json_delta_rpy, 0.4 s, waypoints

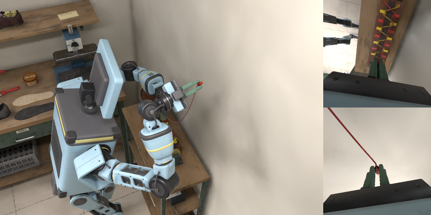R 445 -320 829, 98 9 16, -18 78 60, 12. L 456 23 282, 1 0 -100, 100 0 1, 2. Base. Camera -12 -1066 1617, 27 64 -73, 92 -38 0

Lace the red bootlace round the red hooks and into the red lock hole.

{"right": {"position": {"x": 0.8, "y": 12.6, "z": -54.5}, "rotation": {"roll": -0.5, "pitch": 6.1, "yaw": -2.3}, "grip": 0.00}, "left": {"position": {"x": -69.7, "y": 48.2, "z": -2.5}, "rotation": {"roll": -0.1, "pitch": 0.4, "yaw": -0.3}, "grip": 0.00}, "base": {"forward": -0.2, "left": 0.3, "turn_left": 0.0}}
